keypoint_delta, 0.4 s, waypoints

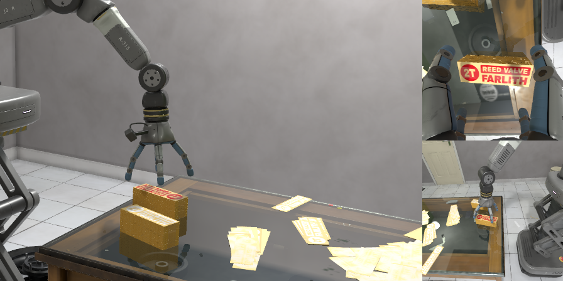R -96 463 1522, 10 99 -8, -11 9 99, 126, tips 0 -73 123, 73 0 123, 0 73 123, -72 0 123. Camera 554, 1 24 97, 100 -6 0

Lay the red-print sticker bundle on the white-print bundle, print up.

R500505500502499500499499500t500504500i495500500m500495500r505500500
